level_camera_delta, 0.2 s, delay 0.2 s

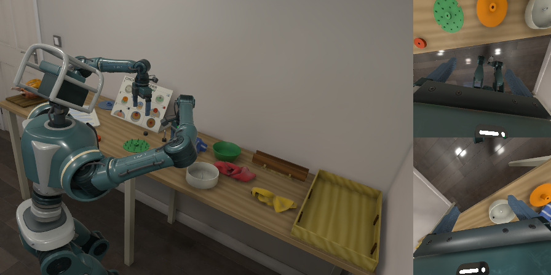R -26 649 1123, 0 100 0, -63 0 77, 110. L -245 604 1389, 0 100 0, 64 0 -77, 110. Base. Camera 941, 6 46 89, 99 -13 0

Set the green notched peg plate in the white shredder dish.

R500500500 L500500500 B520556507
